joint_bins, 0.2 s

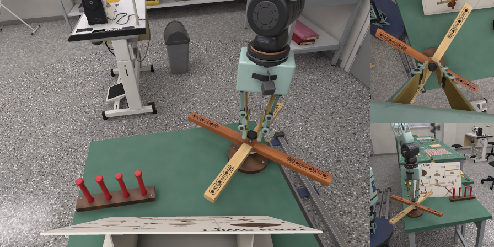R joints 48 38 116 -1 26 -115, 487 -504 122, -1 0 -100, 93 -37 0, 29. Torso joints 153. Camera 718 -30 623, -5 -73 -68, -99 12 -5

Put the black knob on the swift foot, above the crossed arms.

128 130 128 128 125 128 29 128
